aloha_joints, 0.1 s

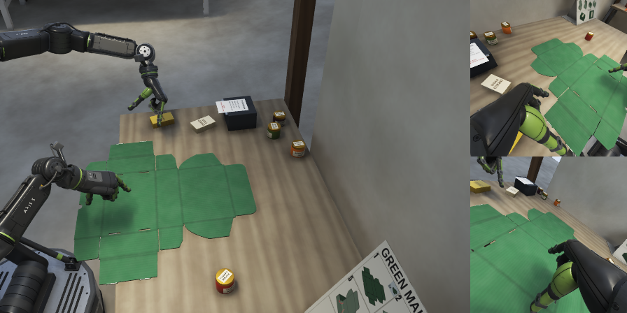R joints 42 27 -67 113 22 -70 56, 444 5 82, 3 17 -99, 93 35 9, 72, tips 15 -17 121, 21 101 126, 5 40 64, -9 37 59, -21 38 54. L joints 61 60 -70 60 121 -70 -11, 493 362 113, -44 -54 -72, -90 30 32, 72, tips 15 16 122, 21 -101 126, 6 -40 64, -9 -38 58, -21 -37 55. Torso joints 446. Base. Camera 824 -827 989, -1 75 -67, 100 2 1
[1.059, 1.042, -1.221, 1.048, 2.114, -1.229, -0.197, 0.75, 0.015, 0.016, 0.122, 0.021, -0.101, 0.126, 0.006, -0.040, 0.064, -0.009, -0.038, 0.058, -0.021, -0.037, 0.055, 0.739, 0.479, -1.164, 1.969, 0.378, -1.222, 0.978, 0.75, 0.015, -0.017, 0.121, 0.021, 0.101, 0.126, 0.005, 0.040, 0.064, -0.009, 0.037, 0.059, -0.021, 0.038, 0.054, 0.446, 0.000, 0.000, 0.000]

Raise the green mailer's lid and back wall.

[1.069, 1.012, -1.227, 0.991, 2.129, -1.250, -0.059, 0.75, 0.015, 0.016, 0.121, 0.021, -0.106, 0.124, 0.006, -0.040, 0.064, -0.009, -0.038, 0.059, -0.020, -0.037, 0.054, 0.725, 0.477, -1.168, 1.971, 0.356, -1.210, 0.987, 0.75, 0.015, -0.016, 0.122, 0.021, 0.105, 0.124, 0.005, 0.040, 0.064, -0.010, 0.037, 0.059, -0.020, 0.037, 0.055, 0.446, 0.000, 0.000, 0.000]
